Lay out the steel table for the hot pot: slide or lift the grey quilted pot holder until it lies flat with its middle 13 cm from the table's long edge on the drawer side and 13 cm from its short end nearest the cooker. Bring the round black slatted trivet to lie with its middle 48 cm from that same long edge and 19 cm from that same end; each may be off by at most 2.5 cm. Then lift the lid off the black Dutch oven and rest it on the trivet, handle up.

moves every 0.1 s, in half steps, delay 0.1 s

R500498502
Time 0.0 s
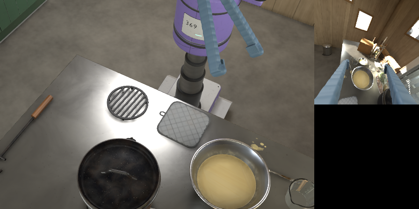C554 R574716444540559430430471435190e563570579

R494512506
R484532512
R474558518504496500500
R464578524508494500500
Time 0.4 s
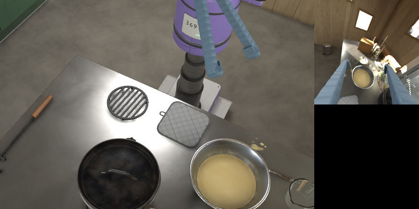C554 R572721446541559430430471435190e561571576

R460590525510494498500
R458594529510492498500
R458594529512492500500
R460594529512492500500
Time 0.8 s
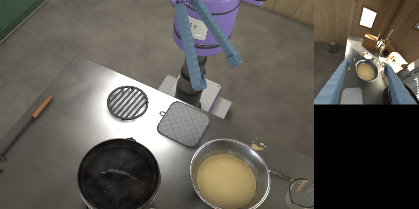C554 R563742452546562436434477429190e545577558

R462592532512492502500
R458592529512492502500
R458592529512492502500
R458592529512492502500
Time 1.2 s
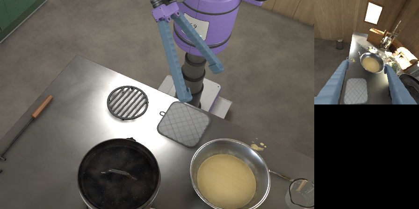C554 R554763458551566444438483423190e525588543

R460592531512492502500
R460592531512492500500
R458592529512492502500
R458594529512494502500
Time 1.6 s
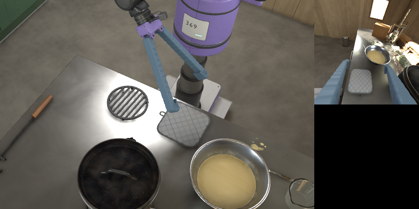C554 R544784465555569453444489418190e506604532

R460592529512494502500
R460592529512492502500
R460590529512492502500
R460588529510494504500
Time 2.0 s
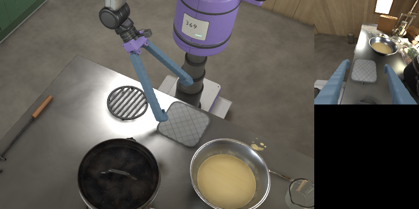C554 R535805471559572463449497414190e490621524

R466572526508496504500
R476552518
R488530510
hold
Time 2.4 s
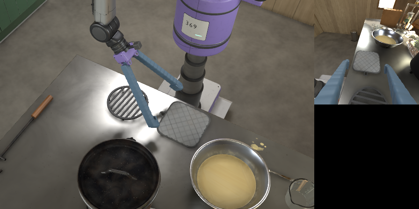C554 R528821475560573468452500412190e480635521

hold
R500496502
hold
hold
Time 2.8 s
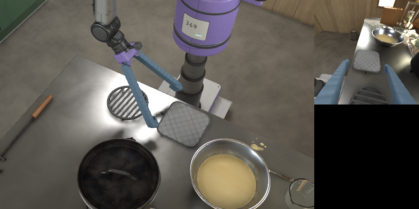C554 R528821476559574468452500412190e479636521

hold
R502494502
hold
hold
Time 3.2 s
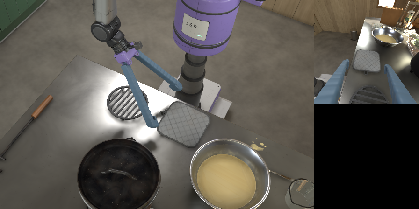C554 R528821476559574468452500412190e480635521

R504498500
R516506492
R532516482
R546526475
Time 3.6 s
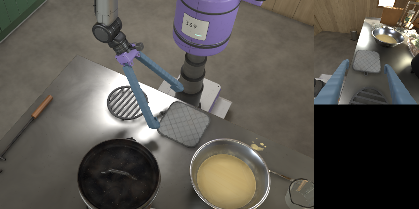C554 R530822475559574468452500412190e480636519

R550530473
R542526479
R528522484
R514518492498500500500
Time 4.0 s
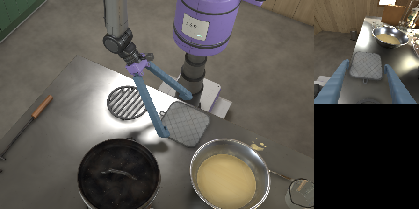C554 R540829469559574468452501412190e485642510

R508516498
R502512500
R500508502
hold
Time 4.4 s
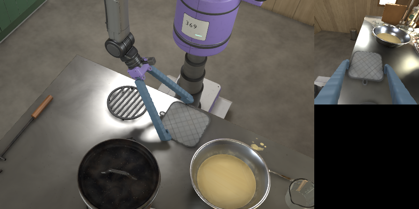C554 R541833468559574468452500412190e484646507

hold
hold
R502498502500500500472
hold
hold
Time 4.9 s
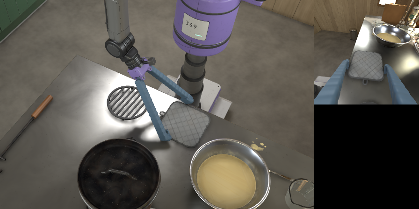C554 R541833468559574468452500412190e484647507

hold
R502496498
R502476500
R502452500
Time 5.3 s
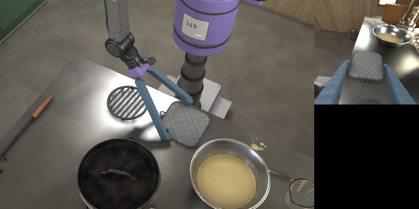C554 R541833468559574468452500412179e484646507

R502444502
R502452504
R500472500
R500488500
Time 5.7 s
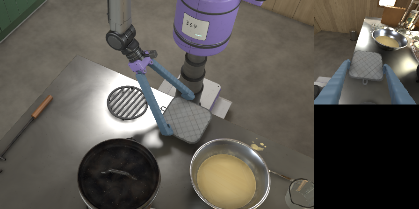C554 R541823468558575468452500412179e488636510

hold
R500498502500500500500
R498496506
R482488518
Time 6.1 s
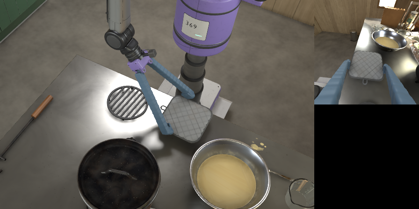C554 R541822468559574468452500412179e488636511

R464480534500504500500
R443472551500512500500
R429466563500518500500
R423462569502522500500
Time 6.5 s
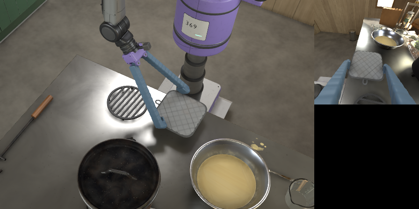C554 R533819475557574465448500415179e483633520

R423462569502522500500
R423464567502522500500
R423466567504524500500
R423464569504524500500
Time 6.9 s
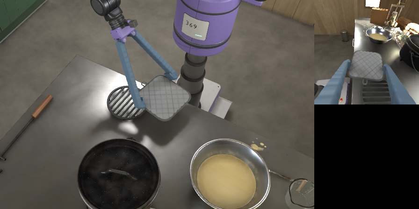C554 R516811490550574454433499426179e473625543

R423464569502524500500
R421464567502524500500
R419466565502524500500
R415474561502526500500
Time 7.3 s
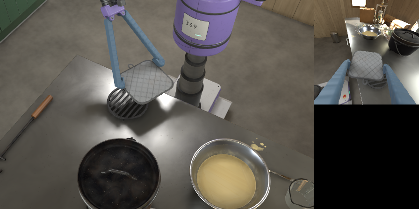C554 R498803505540574446420499440179e470618566

R411484557502528500500
R403500551502530500500
R402516539502530500500
R402532525502530502500
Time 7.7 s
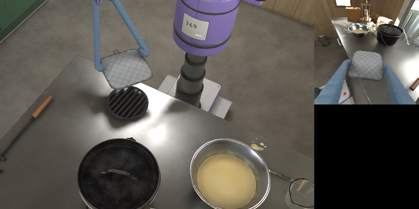C554 R478800518528574438409501459179e468616584

R404546517502530502500
R408556507502530504500
R412562499502528504500
R414564495502526504500
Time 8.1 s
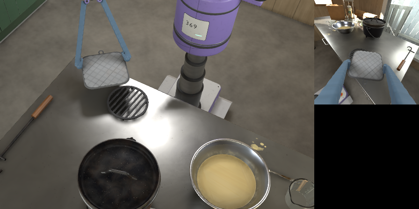C554 R457810522515574434402502479179e459625592

R416562495500522504500
R434554497500516504500
R456546497
R478540498
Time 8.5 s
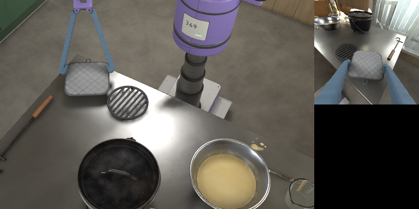C554 R440824521505574433400501494179e450639592

R492536498
R500526500
R502514500
R504506500
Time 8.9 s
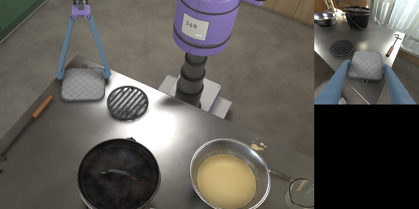C554 R436832521503574433400500495179e446647592

R502504500502502500511
hold
R500502498500500500500
hold
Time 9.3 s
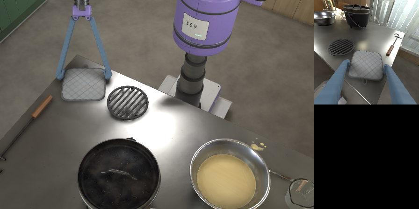C554 R437833521502575434400500496190e446647591

hold
hold
R502480512
R506462522500498500500
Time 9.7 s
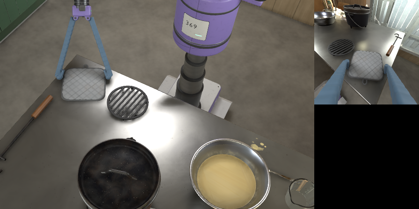C554 R437833521503575433400500496190e446647591

R530456510500492500500
R556464487502482500500
R574478463504472500500
R585484451504464500500
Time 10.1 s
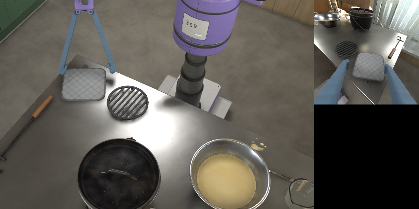C554 R443826522506575434401499490190e450639592

R591486449504462500500
R591488451504462500500
R587488451504464498500
R581488453504466498500
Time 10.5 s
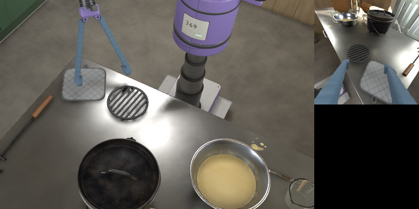C554 R462823511522578441407499463190e455634576

R564490463502476500500
R548492475500486500500
R524494490498494498500
R506496498
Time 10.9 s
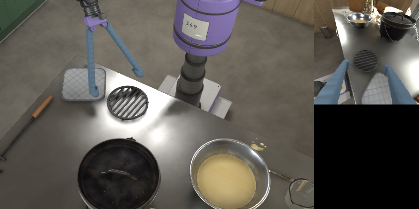C554 R477821502532580449415500447190e461631562

hold
hold
R512508488
R522520472
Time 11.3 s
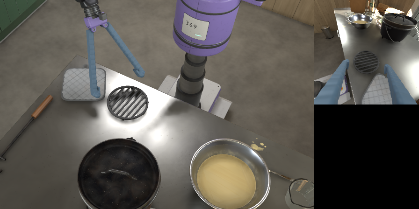C554 R477821502533579448416500446190e460631562

R528528462
R530530460
R526528470
R516522478
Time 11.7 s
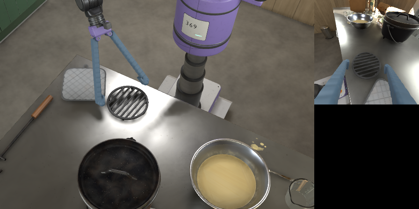C554 R483827494534579449416501446190e460637553

R510516486
R508514492
R504510496
R500506500
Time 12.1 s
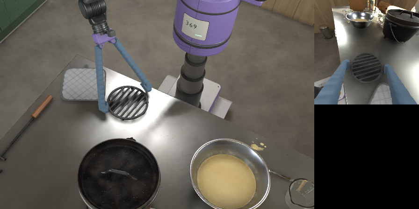C554 R486832491534579448416500446190e459641548

R500502502
hold
hold
R500498500500500500490
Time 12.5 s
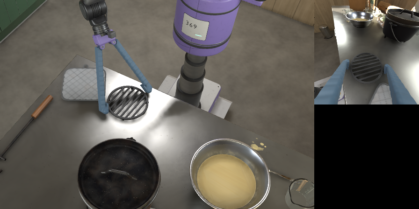C554 R486833490533579448416500446190e458642548

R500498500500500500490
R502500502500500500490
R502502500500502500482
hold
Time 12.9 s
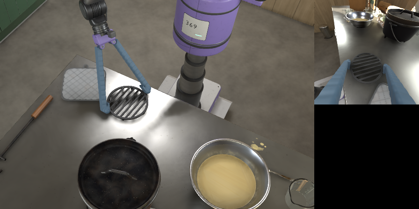C554 R486833491533579448416500446178e458642548

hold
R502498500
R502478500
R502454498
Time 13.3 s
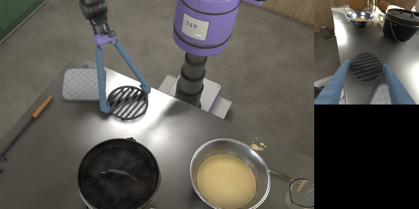C554 R486833490533579448416500446177e459642548

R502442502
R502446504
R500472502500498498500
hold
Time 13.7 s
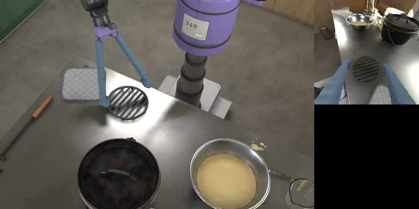C554 R486822491532579448415499447178e464632550

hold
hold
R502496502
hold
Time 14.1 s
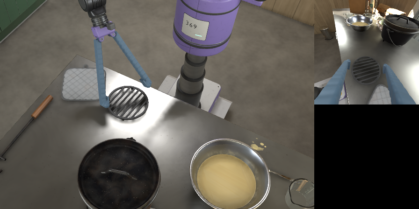C554 R486822490534579448416500446177e464632550

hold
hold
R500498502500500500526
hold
